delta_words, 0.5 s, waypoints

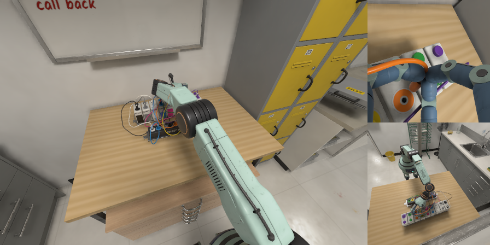R 9 483 786, 52 50 70, 84 -15 -52, 2, tips 0 -13 134, 5 2 135, -6 4 134. Base. Camera 647, 0 70 72, 100 0 0

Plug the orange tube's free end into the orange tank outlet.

R left 11 down 1 near 12 tipaway 0 close 2t500504498i493498496m506497496 B500500500
